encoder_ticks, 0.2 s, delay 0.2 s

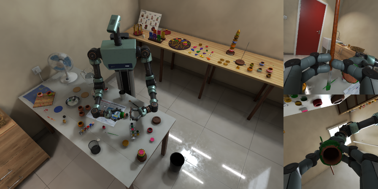R joints 16 -1 73 91 -80 -166, 543 3 185, 17 99 3, -95 15 27, 37, tips 0 -28 146, 12 26 146, -12 27 146. L joints 14 9 82 101 -65 15, 595 90 232, 43 -90 8, -89 -42 18, 1, tips 0 10 129, 12 -7 131, -12 -8 130. Torso joints 725. Base. Camera 1446 210 1377, -69 -1 -72, 2 100 -3
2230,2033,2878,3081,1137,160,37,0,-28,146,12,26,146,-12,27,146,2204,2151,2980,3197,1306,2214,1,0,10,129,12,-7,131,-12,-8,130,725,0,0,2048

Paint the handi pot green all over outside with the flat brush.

2230,2034,2877,3082,1137,160,22,0,-13,142,12,16,144,-12,15,143,2161,2130,3058,3305,1336,2272,0,0,-6,117,12,10,119,-12,3,123,725,0,0,2048
